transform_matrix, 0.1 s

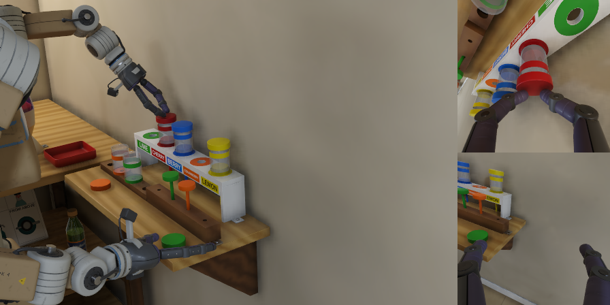R 329 -196 113, 94 26 -21, 29 -94 16, 126, tips 0 -74 146, 0 74 147. L 588 314 199, 45 -45 -77, 71 70 1, 15, tips 0 17 145, 0 -15 146. Base. Camera -221 -1208 741, 52 78 -36, 82 -57 -4
right matrix: 0.161 0.293 0.942 0.329 0.214 -0.943 0.257 -0.196 0.964 0.160 -0.214 0.113; gripper: 0.126; thumb: 0.000 -0.074 0.146; index: 0.000 0.074 0.147
left matrix: -0.540 0.712 0.448 0.588 0.553 0.702 -0.449 0.314 -0.635 0.005 -0.773 0.199; gripper: 0.015; thumb: 0.000 0.017 0.145; index: 0.000 -0.015 0.146
base: 0.000 0.000 0.000

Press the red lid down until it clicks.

right matrix: 0.160 0.293 0.942 0.329 0.214 -0.942 0.257 -0.196 0.964 0.160 -0.214 0.113
left matrix: -0.541 0.712 0.447 0.586 0.553 0.702 -0.449 0.315 -0.633 0.005 -0.774 0.191; gripper: 0.018; thumb: 0.000 0.018 0.146; index: 0.000 -0.017 0.147
base: 0.000 0.000 -0.001
